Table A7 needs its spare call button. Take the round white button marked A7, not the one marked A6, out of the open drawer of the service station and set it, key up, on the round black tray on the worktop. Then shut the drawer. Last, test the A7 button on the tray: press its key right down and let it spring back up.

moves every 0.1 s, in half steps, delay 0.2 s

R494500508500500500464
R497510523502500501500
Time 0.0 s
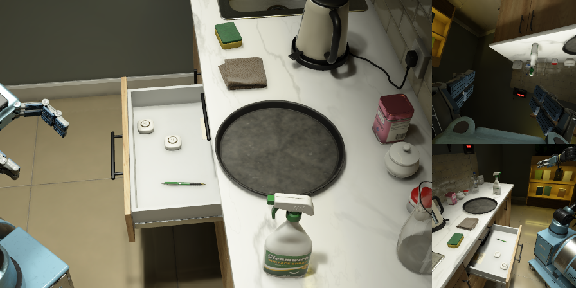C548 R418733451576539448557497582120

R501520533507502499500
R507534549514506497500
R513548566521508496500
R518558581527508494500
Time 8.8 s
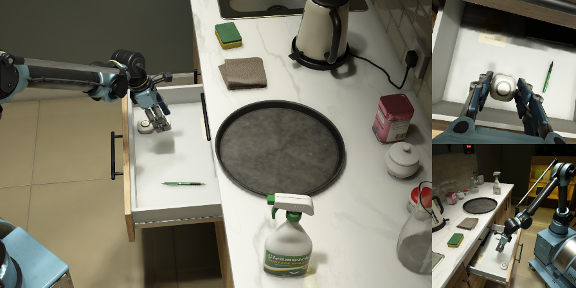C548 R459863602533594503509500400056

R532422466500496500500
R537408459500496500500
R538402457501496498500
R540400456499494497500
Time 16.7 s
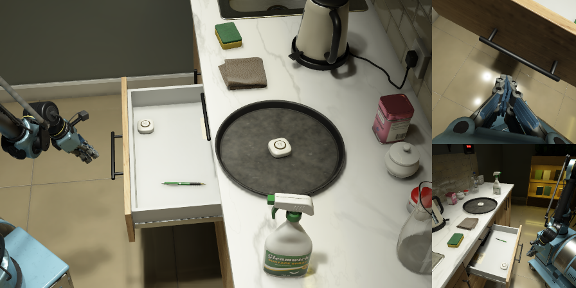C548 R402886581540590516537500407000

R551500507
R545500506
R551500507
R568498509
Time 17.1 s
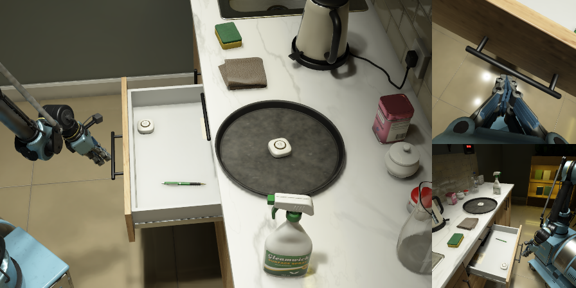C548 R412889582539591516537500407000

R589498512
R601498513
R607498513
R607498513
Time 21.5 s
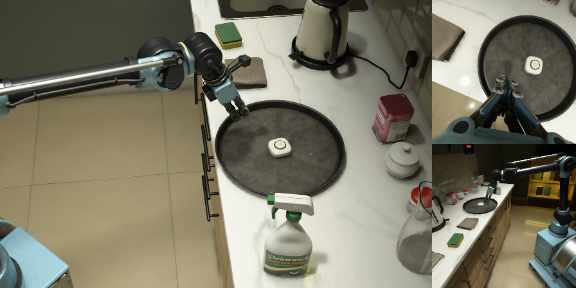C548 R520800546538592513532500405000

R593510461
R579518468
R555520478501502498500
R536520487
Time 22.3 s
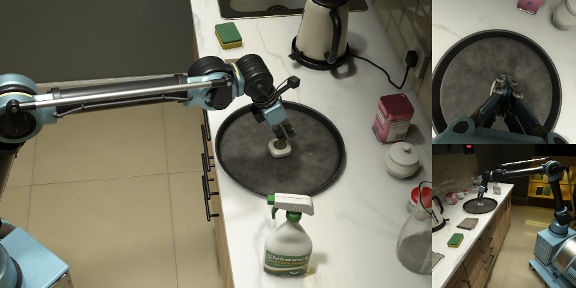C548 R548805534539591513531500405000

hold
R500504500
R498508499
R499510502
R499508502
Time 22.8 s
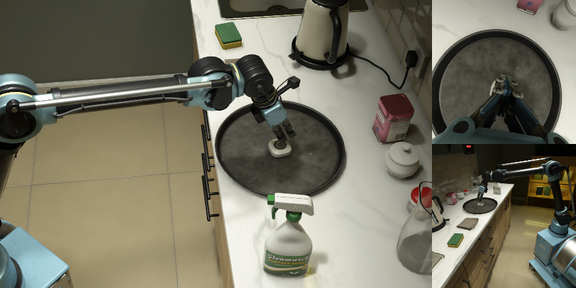C548 R548806534539591513531500405000

R499508502
R498508499
R499508502
R499508502
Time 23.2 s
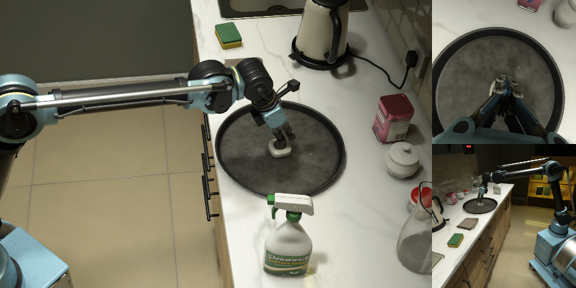C548 R548808534539591513531500405000

R497508501
R497508501
R499498502
hold
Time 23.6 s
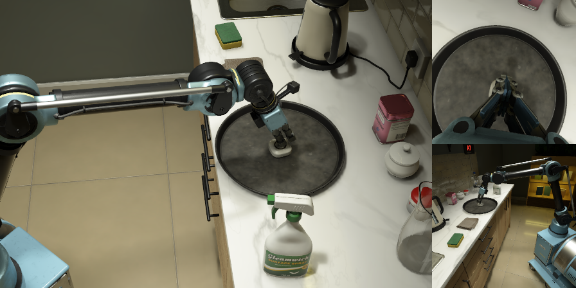C548 R548809534539591513531500405000

hold
hold
hold
hold
R497500501
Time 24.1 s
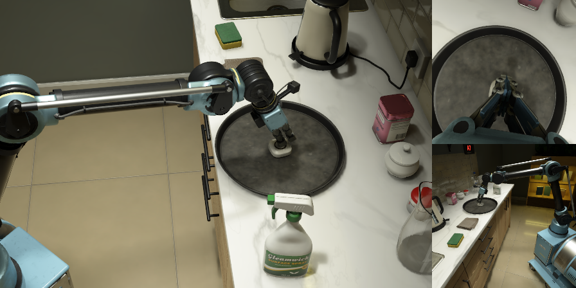C548 R548809534539591513531500405000

R497498501
R497482501
R496464500500500500540
R480442496500500500540
R463430489498500499540
R444426483498500499540
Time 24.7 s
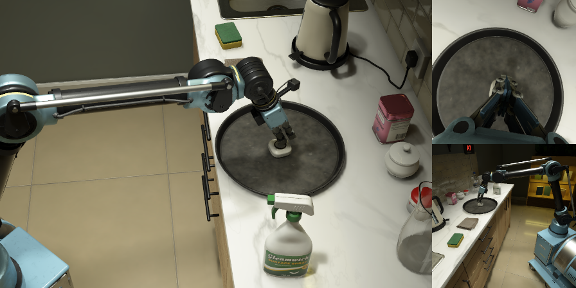C548 R548806534539591513531500405000

R434432481500500500540
R431436479500500500540
R434442481500500500540
R450456485500500500527
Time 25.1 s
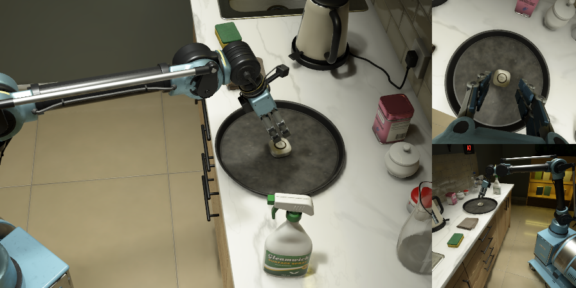C548 R536790530538591513531500405088

R467470490
R484486496
hold
hold
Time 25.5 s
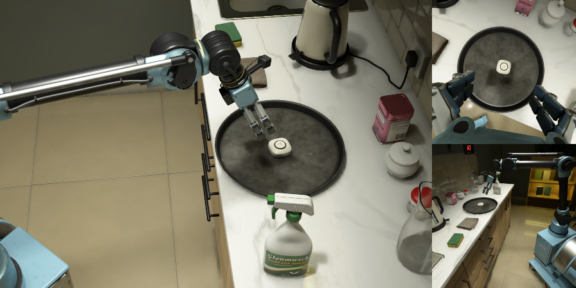C548 R527783527539591513531500405119

hold
hold
hold
hold
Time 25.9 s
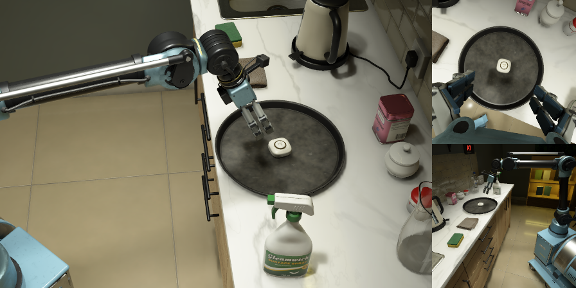C548 R527782527539591513531500405119

hold
hold
hold
hold
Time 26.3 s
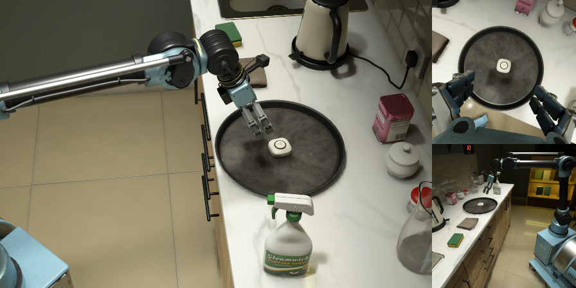C548 R527782527538591513531500405119

done
